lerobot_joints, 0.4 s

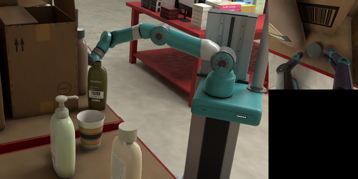R joints 91 68 43 36 70 -22, 213 -613 31, 70 -31 -64, -40 -92 0, 50, tips 0 -33 122, 10 32 123, -10 32 123. Torso joints 564. Camera 1625 75 674, -87 -26 -41, -31 95 5
{"j1.pos": 90.7, "j2.pos": 68.5, "j3.pos": 42.5, "j4.pos": 36.0, "j5.pos": 69.8, "j6.pos": -21.9, "grip.pos": 47, "thumb_x.pos": 0.0, "thumb_y.pos": -32.8, "thumb_z.pos": 122.4, "index_x.pos": 9.7, "index_y.pos": 31.6, "index_z.pos": 123.2, "middle_x.pos": -9.7, "middle_y.pos": 31.6, "middle_z.pos": 123.2, "t1.pos": 563.5}

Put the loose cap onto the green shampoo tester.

{"j1.pos": 89.5, "j2.pos": 71.4, "j3.pos": 38.6, "j4.pos": 36.0, "j5.pos": 69.1, "j6.pos": -20.0, "grip.pos": 47, "thumb_x.pos": 0.0, "thumb_y.pos": -32.7, "thumb_z.pos": 122.4, "index_x.pos": 9.7, "index_y.pos": 31.9, "index_z.pos": 123.2, "middle_x.pos": -9.7, "middle_y.pos": 31.9, "middle_z.pos": 123.2, "t1.pos": 563.5}
